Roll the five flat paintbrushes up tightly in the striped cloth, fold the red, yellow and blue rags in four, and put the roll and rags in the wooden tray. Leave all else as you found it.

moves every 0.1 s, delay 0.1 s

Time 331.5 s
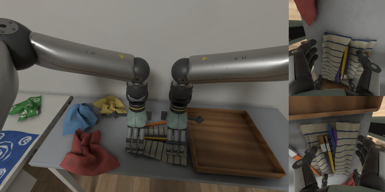C541 R530629331497597476492475403106t500437645i523561647m500561647r477561646e590528308 L496628333500597476508524597106t500563645i523440646m500439646r477439646e434527320

R499499491 L499499491
R499499490 L499499491
R499499490 L499499491
R499500490 L499499490
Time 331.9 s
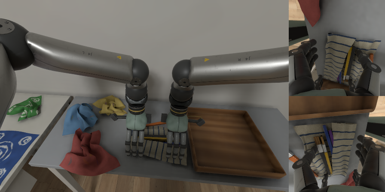C541 R530629328497597476492476403106t500437645i523561647m500561647r477561646e591528307 L496628330499597476508524597106t500563645i523440646m500439646r477439646e433527320

R499500490e503497498 L499500490
R499499489500499501500 L499500491
R499499489 L499499490
R499500490 L499499490
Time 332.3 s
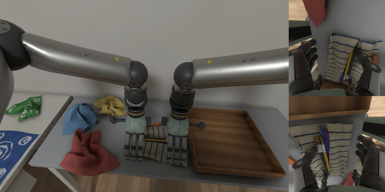C541 R530629324496597476493476403106t500437645i523561647m500561647r477561646e593527306 L495628326500597476508524597106t500563645i523440646m500439646r477439646e431528320

R499500491 L499500491e499497499
R499499492 L499500493e499497499
R499499494 L499499494
R499499496 L500499496
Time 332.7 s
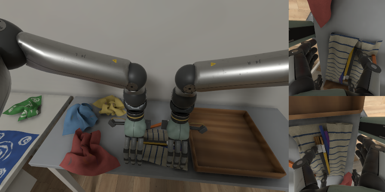C541 R530629320496597476493476403106t500437645i523561647m500561647r477561646e594527306 L495628323500597476508524597106t500563645i523440646m500439646r477439646e430527320

hold
hold
R500500499
R500500499501500500500
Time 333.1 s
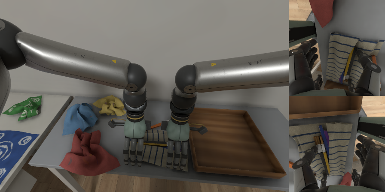C541 R529629319496597476493475403106t500437645i523561647m500561647r477561646e594527306 L495628322500597476508524597106t500563645i523440646m500439646r477439646e430527319

hold
hold
hold
R499499499500500501500 L500499500500500498500
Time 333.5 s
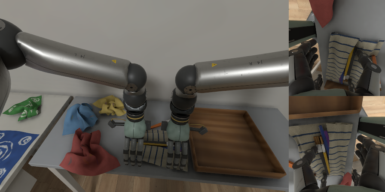C541 R529629319496597477493476403106t500437645i523561647m500561647r477561646e595527306 L495628322500597476508524597106t500563645i523440646m500439646r477439646e430527320

R498499500500500502500 L501498500500500497500
R495499500500500504500 L502497501499500495500
R493499501500501505500 L504496502499500493500
R492499501500501507500 L505497504499500490500
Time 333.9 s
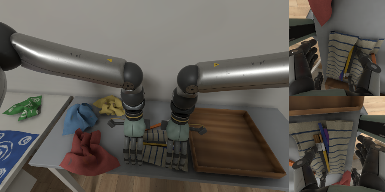C541 R528629320492597476494476403106t500437645i523561647m500561647r477561646e596528305 L496627323505597475510524597106t500563645i523440646m500439646r477439646e427527319

R490499501501500508500 L505499503499500489500
R490500501501500508500 L505501502499500489500
R490500501501500507500 L505502502499500489500
R491500500501500507500 L504502502499500490500
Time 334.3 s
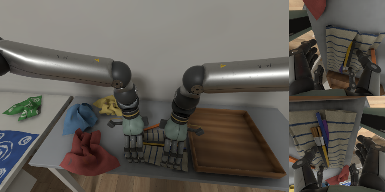C541 R524629321481595477496476403106t500437645i523561647m500561647r477561646e600531305 L498628325520594474513524596106t500563645i523440646m500439646r477439646e419531318

R492500500501500506500 L503502501499500492500
R494500499500500504500 L503502500500500494500
R496500499500500503500 L502501500500499496500
hold
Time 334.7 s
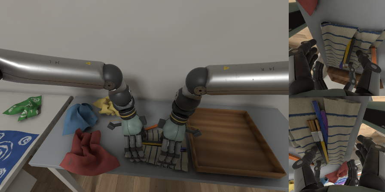C541 R520629321474594477498476403106t500437645i523561647m500561647r477561646e603534304 L500629325530592473516523596106t500563645i523440646m500439646r477439646e413535317

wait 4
L500500499
hold
hold
L500500499
hold
L500500499
hold
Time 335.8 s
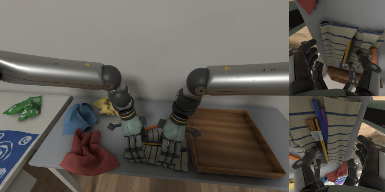C541 R520629321473594478498476403106t500437645i523561647m500561647r477561646e603534304 L500629325531591473515523596106t500563645i523440646m500439646r477439646e412536317

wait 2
R500499498 L500500498
R500499497
R500499495
R499499493
R499500492 L501500499
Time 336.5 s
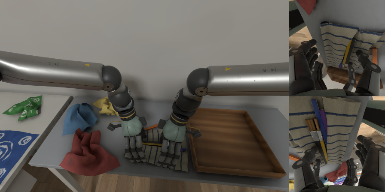C541 R520629320473594478498476403106t500437645i523561647m500561647r477561646e604534304 L500629325531591473515523596106t500563645i523440646m500439646r477439646e412537317

R499500491
R499499490
R499499490 L500500499
R499500490
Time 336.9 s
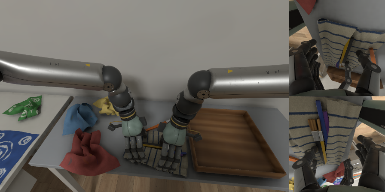C541 R520629317473594478498476403106t500437645i523561647m500561647r477561646e605534303 L500629325531591473515523596106t500563645i523440646m500439646r477439646e412537317

R499500491
R500500492
R500499493 L500501499
R500499494
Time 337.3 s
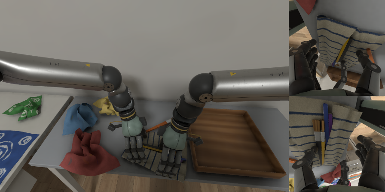C541 R520629313473594478498477403106t500437645i523561647m500561647r477561646e606535303 L500630325531591474515523596106t500563645i523440646m500439646r477439646e412537317

R499500496
L500500499
R500500499
hold
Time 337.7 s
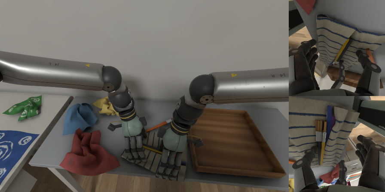C541 R519629312473594478498476403106t500437645i523561647m500561647r477561646e606535303 L500630325531591474515522596106t500563645i523440646m500439646r477439646e412537317

hold
Rt500501501
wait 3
L500501499
hold
L500500499
hold
Lt500501500
R500498499t500500499 Lt500495500i500504500m500504500r500504500
R500495500 L500499499t500492500i500507500m500508500r500507500
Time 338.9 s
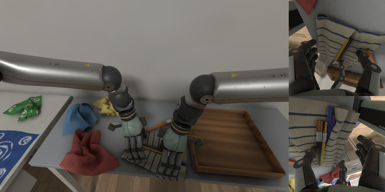C541 R519629312473594478498476403106t500438645i523561647m500561647r477561646e606535303 L500630325531591474515522596106t500562645i523440646m500439646r477439646e412537317

R501490501500499498500 L499496498499501501500t500489500i500510500m500510500r500510500
R501483502500499497500e493485500 L498492498t500490500i500511500m500511500r500511500
R502480507501499496500e492480499 L498490499500500502500i500511500m500511500r500511500
R504482514503497496500 L497489499t500495500i500506500m500506500r500505500
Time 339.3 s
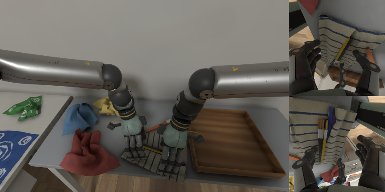C541 R520624313476594478499477403106t500438645i523561647m500561647r477561646e605532302 L500628325530591473516523596084t500552645i523451646m500450646r477450646e412536317

R505487521504495496500 L497488499500500502500t500494500i500504500m500505500r500505500
R505492526505494497500 L497488499500500503500t500504500i500501500m500501500r500501500
R506496527506493497500 L496489499500500503500t500499500i500504500m500504500r500505500
R507496527506493497500 L495490500501501503500i500501500m500501500r500502500
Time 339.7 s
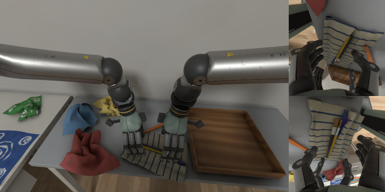C541 R522619323482597482505483402106t500438645i523561647m500561647r477561646e600525302 L498623325527592473515524596077t500550645i523456646m500456646r477455646e413532316

R506496527507493497500 L494491501502500504500t500495500
R506496527507494497500 L494493501504500505500i500501500m500501500r500501500
R505497526506493497500 L493495502505499505500t500494500i500503500m500503500r500503500
R504498527506491496500 L493496502505499505500t500498500i500499500m500500501r500499500
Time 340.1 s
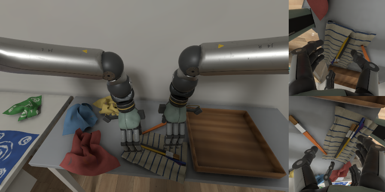C541 R525618335488599490515492401106t500438645i523561647m500561647r477561646e595522303 L496620326521595477514521597072t500547645i523458646m500457646r477457646e414528315

R500500528506489496500e476493506 L492496503505499505500t500499500i500499500m500499500r500499500
R496502527505487496500e471494507 L491495503505499505500
R494504525505486496500 L492496503504499505500
R495504522504487496500 L493497503504500505500
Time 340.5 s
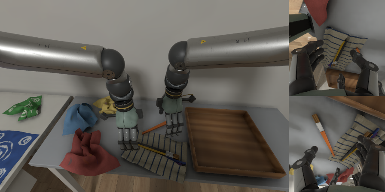C541 R524619348495600496532498405106t500438645i523561647m500561647r477561646e585519306 L492618328514598484510515598070t500545645i523458646m500457647r477457646e415525314

R497503518503490496500 L496497502503500503500
R497502511503493498500 L497498500502500502500
R498501505502496499500 L498498500
L500499499501500501500
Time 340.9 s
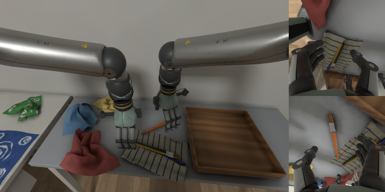C541 R523620355500600500545500411106t500438645i523561647m500561647r477561646e577519307 L490617329510599487510512599070t500545645i523458646m500457646r477457646e416522314

L501499499
hold
hold
Rt500499501i500503499m500501500r500503500
Rt500496501i500511498m500504500r500509499
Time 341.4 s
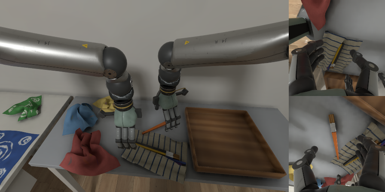C541 R523620355500600500545500411106t500438645i523561647m500561647r477561646e576519308 L490617329509599488510511599070t500545645i523458646m500457646r477457646e416522314

Rt500491501i500526493m500509500r500526493
Ri500534487m500511500r500534486
Rt500491500m500509500
Ri500513491m500504500r500515491
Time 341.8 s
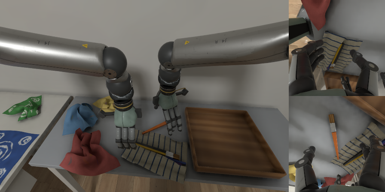C541 R523620355500600500545500411125t500429646i523592638m500572647r477590638e576519308 L490617329509599488510511599070t500545645i523458646m500457646r477457646e416522314

Ri500506495r500507495
Ri500504497r500505496
hold
Rt500504500i500504497m500496500
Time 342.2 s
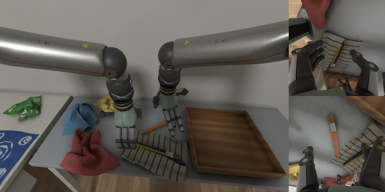C541 R523620355500600500545500411126t500424645i523600632m500574647r477601630e576519308 L490617329510599488510511599070t500545645i523458646m500457646r477457646e416522314

Rt500507500m500493500
R501500499t500510499m500491499
Rt500510499m500490500
Rt500509499m500490500
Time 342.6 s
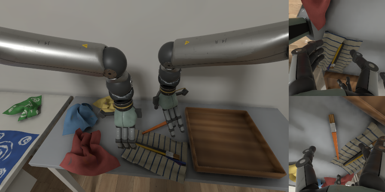C541 R523620355500600500545500411114t500433646i523601631m500565647r477602629e576519308 L490617329510599488510511599070t500545645i523458646m500457646r477457646e416522314

R500499499t500508500m500490500
Rt500506500m500489500
Rt500506500m500489500
Rt500507500m500489498
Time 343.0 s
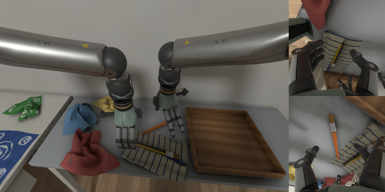C541 R523620355500600500545500411093t500442645i523601631m500552647r477602629e576519308 L490617329510599488510511599070t500545645i523458646m500457646r477457646e416522314

Rt500507499m500489493
Rt500508499m500489489
Rt500508499m500489486
Rt500509496m500490490
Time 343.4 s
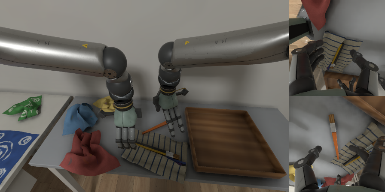C541 R523620355500600500545500411070t500450645i523601631m500537638r477602629e576519308 L490617329510599488510511599070t500545645i523458646m500457646r477457646e416522314

Rt500509493m500490495
Rt500509490m500490499
Rt500509488m500495500
Rt500510490m500496500
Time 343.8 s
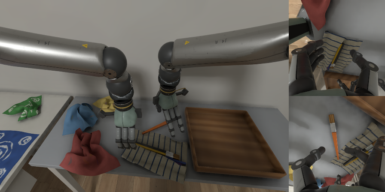C541 R523620355500600500545500411045t500462637i523601631m500525631r477602629e576519308 L490617329510599488510511599070t500545645i523458646m500457646r477457646e416522314

Rt500509494
Rt500508498
Rt500506500
Rt500505500
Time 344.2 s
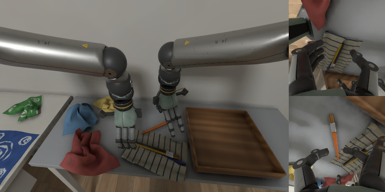C541 R523620355500600500545500411033t500472628i523601631m500522631r477602629e576519308 L490617329510599488510511599070t500545645i523458646m500457646r477457646e416522314

Rt500506499i500500499m500496498r500498502
Rt500500501i500502498m500500499r500500499
R500500499t500499500i500502498m500499500
R500501499t500500501i500503498m500502501
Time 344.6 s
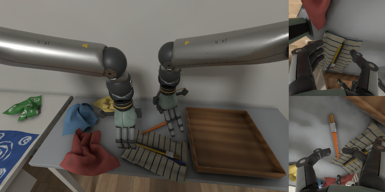C541 R523620355500600500545500411027t500476629i523599632m500521630r477601630e576519308 L490617329510599488510511599070t500545645i523458646m500457646r477457646e416522314

Rt500501500i500504496
R501501499i500503497r500502498
R501501499
R501502498r500502498
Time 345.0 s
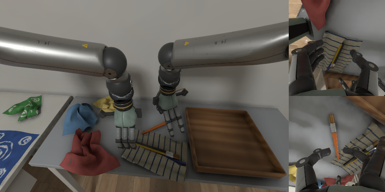C541 R523621355500600500545500411028t500476629i523602629m500522630r477598633e576519308 L490617329510599488510511599070t500545645i523458646m500457646r477457646e416522314

Rr500505496
R500501499
R500501499
R500501499
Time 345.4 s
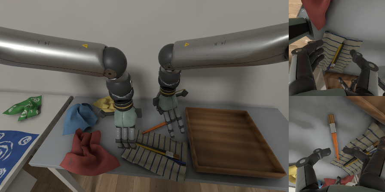C541 R523622355500600500545500411028t500476629i523603629m500522630r477600631e576520308 L490617329510599488510511599070t500545645i523458646m500457646r477457646e416522314

R501501499r500502498
R501501499
R501501499
R500501499r500502498
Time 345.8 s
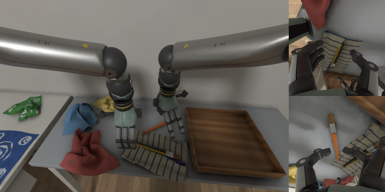C541 R523623355500600500545500411028t500476629i523603629m500522630r477601631e576520308 L490617329510599488510511599070t500545645i523458646m500457646r477457646e416522314

R500501499
R500501499
R501501499r500503497
R501501499
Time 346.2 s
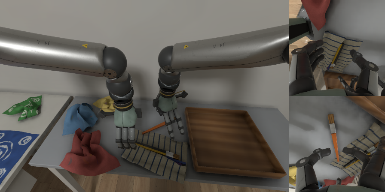C541 R523624355500600500545500411028t500476629i523603629m500522630r477601631e576521308 L490617329510599488510511599070t500545645i523458646m500457646r477457646e416522314

R501501499
R501501499
R500501499
R500501498
